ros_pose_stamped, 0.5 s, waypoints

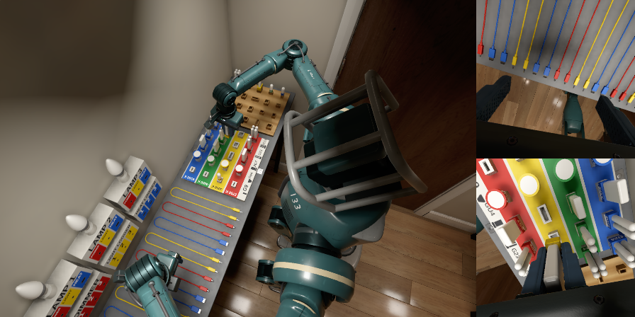R 400 -246 157, 0 1 -100, 97 -25 0, 17. L 394 314 234, 0 0 -100, 0 -100 0, 110. Base. Camera 169 322 1045, 16 -46 -87, -96 -27 -4
right_pose: {position: {x: 0.4002, y: -0.2461, z: 0.1569}, orientation: {x: -0.790, y: -0.613, z: -0.003, w: 0.002}}
right_gripper: {position: 0.0167}
left_pose: {position: {x: 0.3940, y: 0.3136, z: 0.2337}, orientation: {x: -1.000, y: 0.000, z: 0.000, w: 0.000}}
left_gripper: {position: 0.1100}
base: {forward: 0.0000, left: 0.0000, turn_left: 0.000}

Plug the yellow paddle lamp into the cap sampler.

right_pose: {position: {x: 0.3917, y: -0.2142, z: 0.0769}, orientation: {x: -0.744, y: -0.668, z: -0.002, w: 0.006}}
right_gripper: {position: 0.0000}
left_pose: {position: {x: 0.3941, y: 0.3136, z: 0.2337}, orientation: {x: -1.000, y: 0.000, z: 0.000, w: 0.000}}
base: {forward: -0.0001, left: 0.0001, turn_left: 0.000}
